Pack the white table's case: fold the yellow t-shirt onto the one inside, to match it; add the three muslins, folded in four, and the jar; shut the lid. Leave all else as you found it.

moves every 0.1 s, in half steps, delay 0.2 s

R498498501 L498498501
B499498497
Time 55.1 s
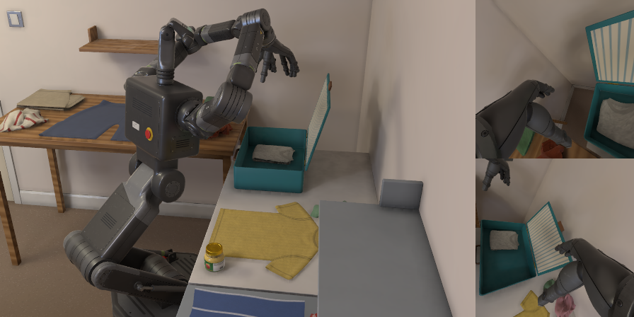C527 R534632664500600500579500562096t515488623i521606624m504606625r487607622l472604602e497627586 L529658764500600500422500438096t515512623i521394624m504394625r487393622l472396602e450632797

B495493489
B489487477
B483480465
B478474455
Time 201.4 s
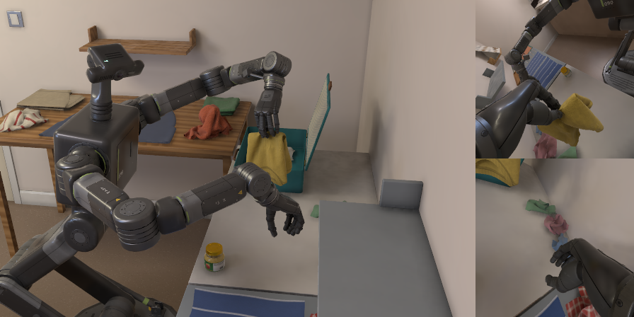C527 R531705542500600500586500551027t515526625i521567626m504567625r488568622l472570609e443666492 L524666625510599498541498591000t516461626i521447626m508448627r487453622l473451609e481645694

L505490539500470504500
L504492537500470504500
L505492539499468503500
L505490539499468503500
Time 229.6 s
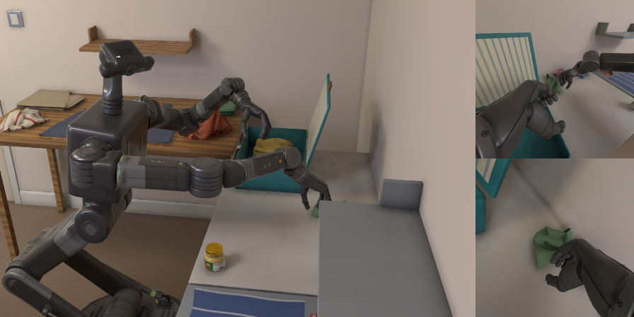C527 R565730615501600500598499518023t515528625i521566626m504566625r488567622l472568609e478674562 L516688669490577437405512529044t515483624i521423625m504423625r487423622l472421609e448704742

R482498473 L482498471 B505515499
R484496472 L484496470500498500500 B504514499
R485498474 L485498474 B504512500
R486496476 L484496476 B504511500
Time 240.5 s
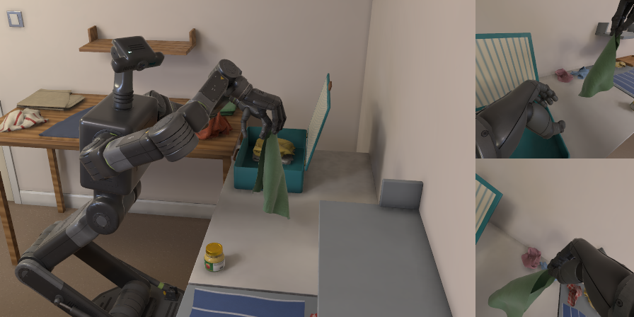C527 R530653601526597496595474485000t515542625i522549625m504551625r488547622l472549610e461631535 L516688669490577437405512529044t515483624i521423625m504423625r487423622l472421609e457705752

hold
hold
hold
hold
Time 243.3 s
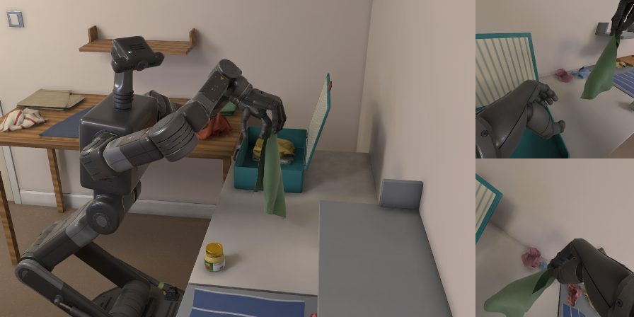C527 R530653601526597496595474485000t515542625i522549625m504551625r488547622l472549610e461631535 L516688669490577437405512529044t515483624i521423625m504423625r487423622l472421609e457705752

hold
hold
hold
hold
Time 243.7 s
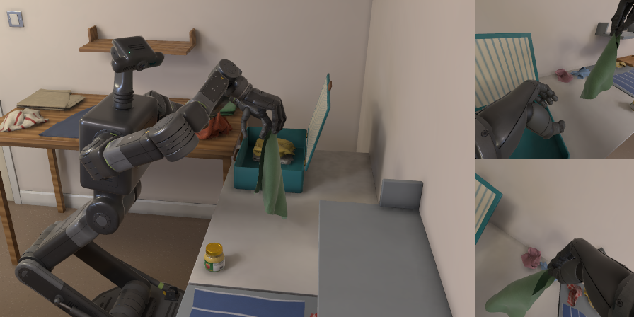C527 R530653601526597496595474485000t515542625i522549625m504551625r488547622l472549610e461631535 L516688669490577437405512529044t515483624i521423625m504423625r487423622l472421609e457705752

hold
hold
hold
hold
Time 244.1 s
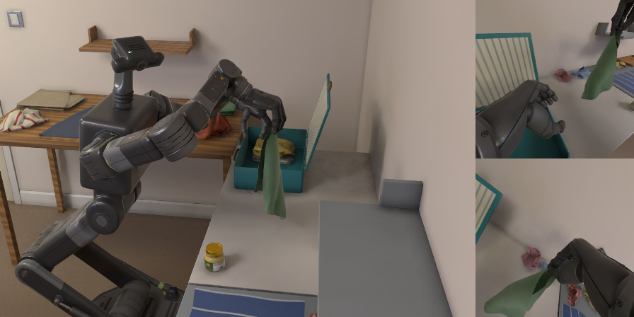C527 R530653601526597496595474485000t515542625i522549625m504551625r488547622l472549610e461631535 L516688669490577437405512529044t515483624i521423625m504423625r487423622l472421609e457705752

hold
hold
hold
hold
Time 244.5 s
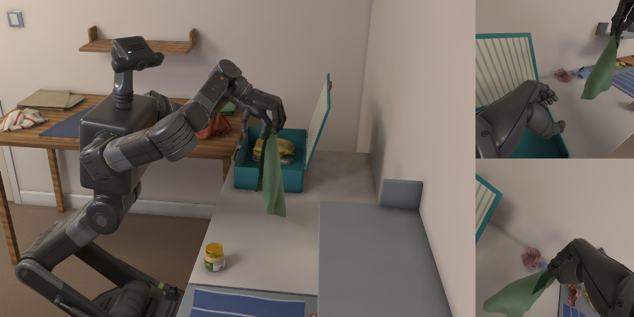C527 R530653601526597496595474485000t515542625i522549625m504551625r488547622l472549610e461631535 L516688669490577437405512529044t515483624i521423625m504423625r487423622l472421609e457705752

hold
R494498496499486503500 L503498497498502501500
R491498495498474505500 L510498494497502503500
R491498493496466506500 L513498490495502504500
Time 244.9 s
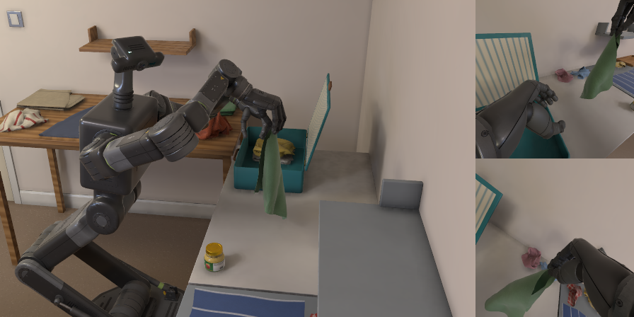C527 R529653601526597496595474485000t515542625i522549625m504551625r488547622l472549610e461631535 L516688669490577437405512529044t515483624i521423625m504423625r487423622l472421609e457705752

R489498494497464508500 L513496490495502504500
R487496494497462508500 L513498490
R487496494497464508500 L513498490497502503500
R489496494496464506500 L513498488495502504500
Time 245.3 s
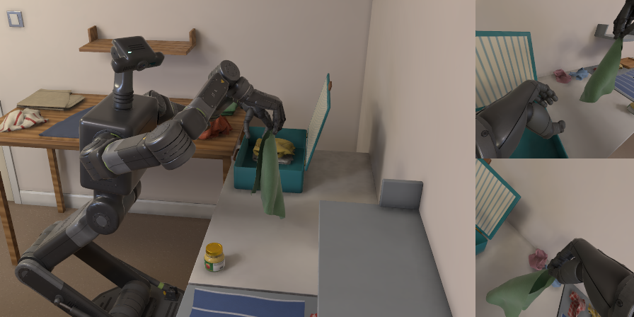C527 R528653600521598499597479508000t515542625i522549625m504551625r488547622l472549610e460634531 L519688668487574434405510530044t515483624i521423625m504423625r487423622l472421609e459705750

R489498494497464508500 L511498491495504504500
R490498496497464508500 L511498489495504504500
R488498496497464508500e496510491 L513496490
R488498496497464508500 L513498488494502502500
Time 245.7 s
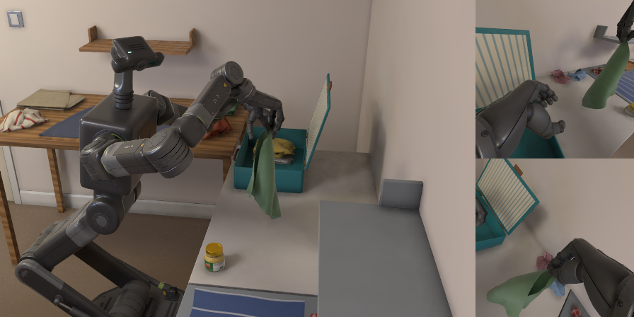C527 R526653599516599501593484532000t514542624i522549625m504551625r488547622l472549610e459638527 L521688666484572433406508532044t515483624i521423625m504423625r487423622l472421609e462706748

R487496494497464508500 L513500488495502504500
R487496494497464508500 L511498489495502504500
R489498494497464508500 L513496488497502503500
R489500494497464508500 L511498489497502503500
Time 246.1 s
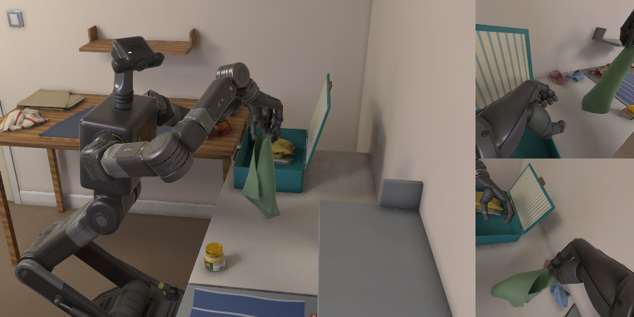C527 R524653599511599502583490554000t514542624i522549625m504552625r488547622l472549610e458640526 L524688664481570431406507533044t515483624i521423625m504423625r487423622l472421609e465707745

R488498496496464506500 L512498487495502504500
R488498496496464506500 L511498489495502504500
R488498496497462508500t507539477 L512498487494502502500
R488498496497464508500 L511498489494502502500
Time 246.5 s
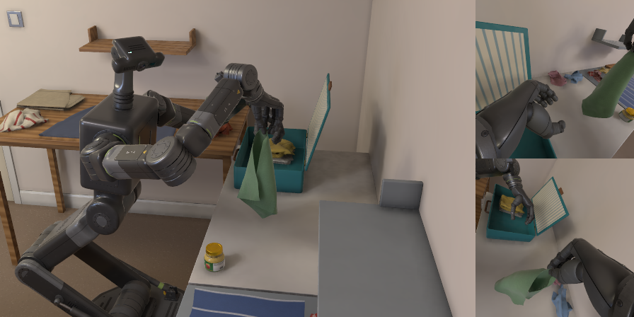C527 R522653598505600502568495573000t514542624i522548625m504552625r488547622l472549610e460643526 L527688662478567429406505534044t515483624i521423625m504423625r487423622l472421609e467708743

R488498496496464506500 L512500487495504504500
R488498496495464504500e514498514 L512500487495504504500
R486496497494464502500 L512500487495506504500
R486496497494464500500t507539477 L510500487493506505500
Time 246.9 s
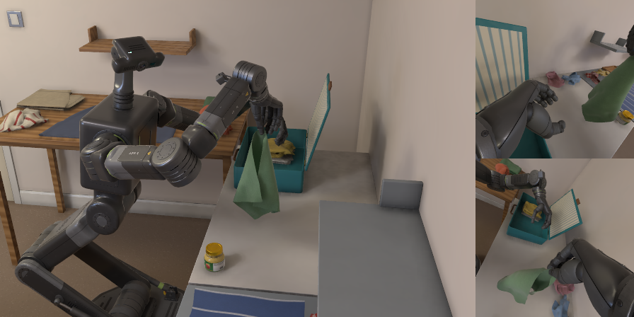C527 R520653597500600500548500588000t514543624i522548625m504552626r488547622l472549610e463645528 L529688659475564427407504536044t515483624i521423625m504423625r487423622l472421609e470709740

R486498497493464499500 L509500485493506505500
R486500497493462499500 L511502485493504505500
R485498495494464500500 L511502485493504505500
R485498495494464500500 L511502485493506503500
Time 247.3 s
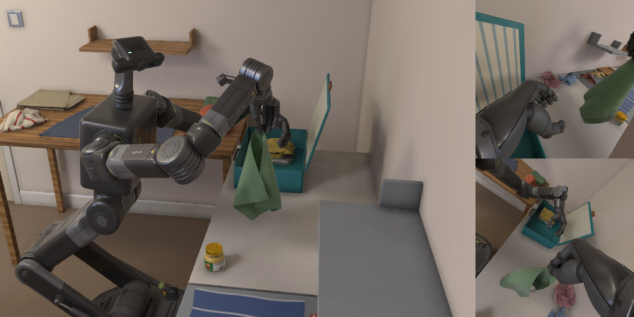C527 R517653597501600496525504597000t514543624i522548625m504552626r488547622l472549610e465645531 L532688657470560426408503540044t515483624i521423625m504423625r487423622l472421609e472710736

R485498495496464500500 L511504485493506503500
R485498495496464500500 L511504485493506505500
R485498495494464500500 L510506483493504505500
R485498495494462500500e511488522 L510506483493506505500
